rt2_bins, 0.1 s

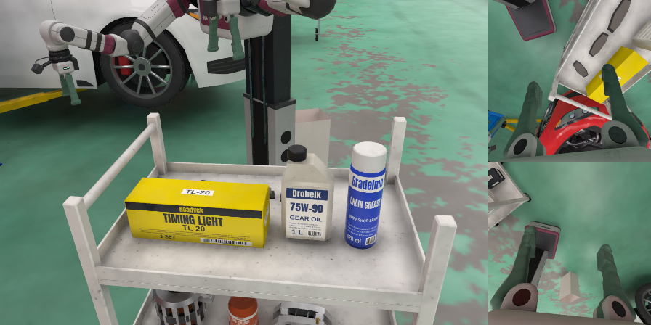R 562 -212 981, 0 0 -100, 0 -100 0, 100. L 290 330 1172, 0 0 -100, 0 100 0, 100. Camera 839 1186 1404, -50 -73 -47, -81 59 -5

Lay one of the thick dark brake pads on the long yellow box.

0 128 128 128 128 128 128 0 128 128 128 128 128 128 0
